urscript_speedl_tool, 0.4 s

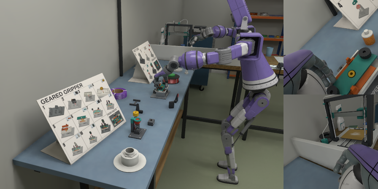R 457 432 2251, -71 71 -3, -4 0 100, 30, tips 16 16 107, 16 78 108, 6 44 74, -10 40 66. L 132 581 1493, 0 100 0, 79 0 -62, 46, tips 19 -10 124, 23 -71 125, 6 -71 125, -10 -40 66. Base. Camera 657, 0 39 92, 100 0 0

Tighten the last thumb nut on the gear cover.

speedl(in_tool([0.000, 0.000, 0.000, 0.00, 0.00, 0.00]), a=5) # right
rq_move(176) # right
set_thumb([0.000, 0.000, 0.000]) # right
set_index([0.000, 0.000, 0.000]) # right
set_middle([0.000, 0.000, 0.000]) # right
set_ring([0.000, 0.000, 0.000]) # right
speedl(in_tool([-0.001, 0.003, 0.001, -0.01, -0.02, -0.48]), a=5) # left
rq_move(163) # left
set_thumb([-0.011, -0.025, -0.001]) # left
set_index([0.000, 0.000, 0.000]) # left
set_middle([0.000, 0.000, 0.000]) # left
set_ring([0.000, 0.000, 0.000]) # left
set_base([0.001, 0.001, 0.000])
